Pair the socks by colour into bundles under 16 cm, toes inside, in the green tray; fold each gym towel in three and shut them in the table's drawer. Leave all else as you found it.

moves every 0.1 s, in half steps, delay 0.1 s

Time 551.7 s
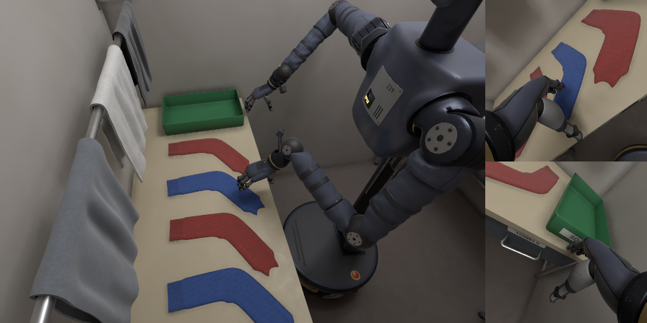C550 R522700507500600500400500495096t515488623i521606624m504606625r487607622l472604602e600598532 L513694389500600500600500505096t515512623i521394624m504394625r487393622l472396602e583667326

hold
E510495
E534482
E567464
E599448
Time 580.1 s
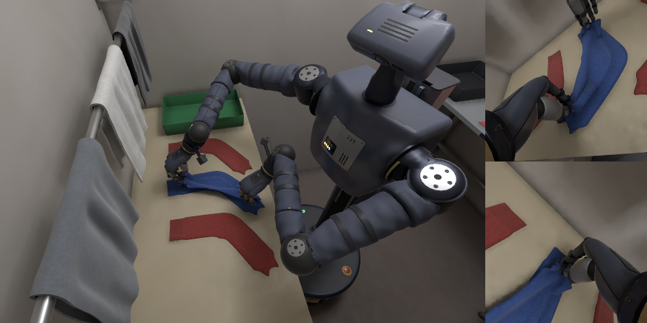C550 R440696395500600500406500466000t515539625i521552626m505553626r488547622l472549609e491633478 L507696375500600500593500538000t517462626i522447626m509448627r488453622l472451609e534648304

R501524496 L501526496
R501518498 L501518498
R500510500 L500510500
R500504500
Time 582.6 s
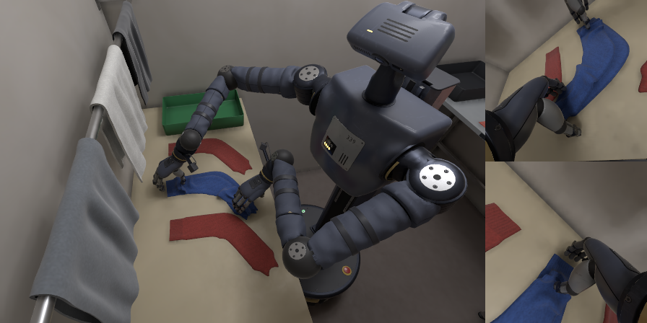C550 R433699391500600500406500466063t515508624i521586625m504586625r488586622l472588609e487635472 L506700374500600500593500538089t515505624i521401625m504402626r487401621l472401605e535650303

R494452515500506500500 L502470501500488500500e498506513
R494456527500508500500 L501476503498486499500
R491460538500508500500 L498482503500486500500
R491468545500506500500 L495486504500486500500
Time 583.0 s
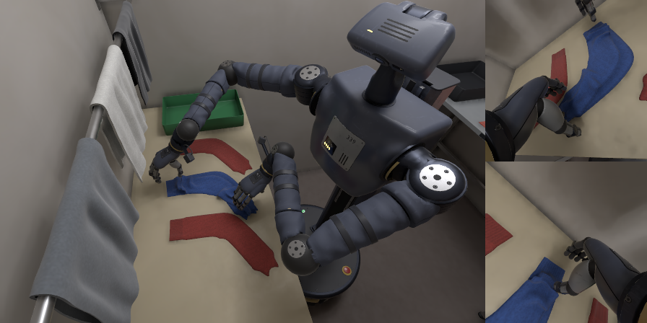C550 R431689394500600500405500470063t515508624i521586625m504586625r488586622l472588609e488631475 L507694374500600500590500544089t515505624i521401625m504402626r487401621l472401605e535650305

R492474548500506500500 L495490504500488500500
R491480545 L498494503500492500500
R491486538500504500500 L499496502500494500500
R494492527 L499498502500494500500
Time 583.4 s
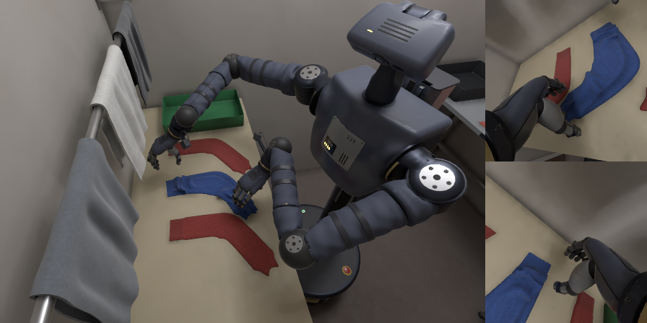C550 R429683405500600499403500474063t515508624i521586625m504586625r488586622l472588609e492627482 L506691375500600500585500552089t515505624i521401625m504402626r487401621l472401605e534650308

R496494517 Le495492504
R500498507
hold
hold
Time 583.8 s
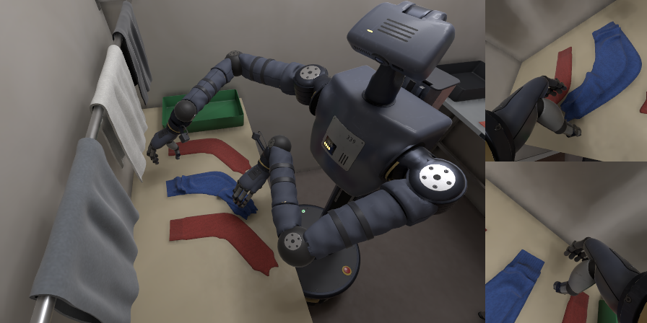C550 R428682409500600499403500475063t515508624i521586625m504586625r488586622l472588609e494626484 L505691376500600500584500554089t515505624i521401625m504402626r487401621l472401605e533649309

R500500500
hold
L499500497 B500500499
R501500503500502500500 L499500497500498500500 B500500496
R502500508 L501498496 B500500493
R503498514500502500500 L501498496e497490498 B500500491
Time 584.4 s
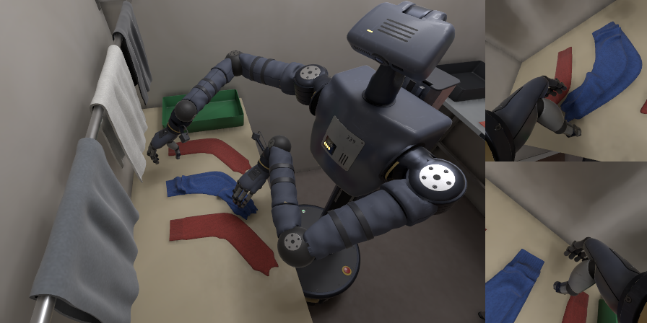C550 R428682410500600500403500476063t515508624i521586625m504586625r488586622l472588609e495626485 L505691375500600500584500555089t515505624i521401625m504402626r487401621l472401605e533649309

R503498514500502500500 L502500494500498500500e496486495 B500500489
R502500511500502500500 L502500489500496500500e497488493 B500500487
R502500511500502500500 L503500485500496500500e498488492 B500500485
R503500511 L503500483500496500500e499488487 B500500483
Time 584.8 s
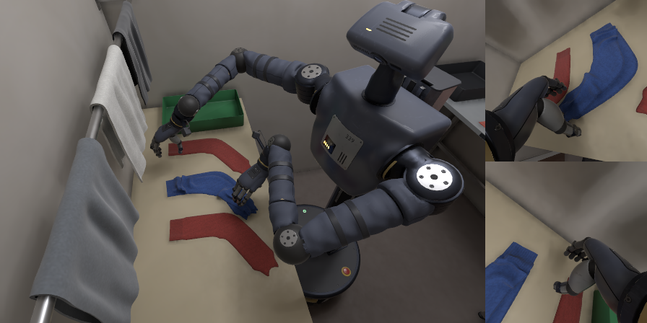C550 R430682418500600500402500481063t515508624i521586625m504586625r488586622l472588609e499626490 L505691377500600500585500553089t515505624i521401625m504402626r487401621l472401605e530647310

R503500511500502500500 L504500482500494500500e498486487 B500500481
R503500511 L502500480500492500500e498486487 B500500480
R502500508500502500500 L501500478500492500500e499486486 B500500479
R502500505 L503500474500492500500e500486484 B500500478
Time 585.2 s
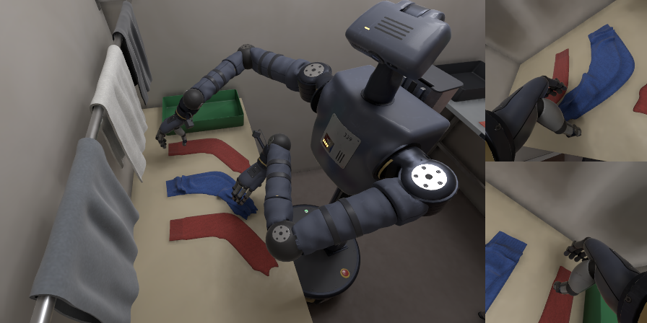C550 R432682430500600500401500488063t515508624i521586625m504586625r488586622l472588609e507625497 L505691378500600500585500552089t515505624i521401625m504402626r487401621l472401605e525644311

L503500472500492500500e500486482 B500500477
R501500503 L505500473498492499500e499486484 B500500477
L504498473498492499500e501490480 B500500477
L505498471500492500500e501488478 B500500478
